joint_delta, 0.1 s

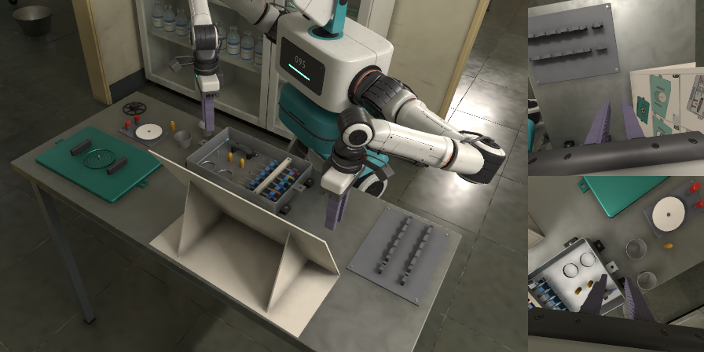R joints 127 23 -114 104 -58 75 -94, 406 -73 952, 0 1 -100, -28 -96 -1, 38. L joints 143 86 -122 115 -77 107 -36, 340 420 961, 0 0 -100, 91 40 0, 23. Torso joints 277. Base. Camera 893 914 1714, -43 -61 -66, -84 54 5

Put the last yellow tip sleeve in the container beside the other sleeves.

R509575464506484513500500 L499500499500499499500500 T501 B500500500
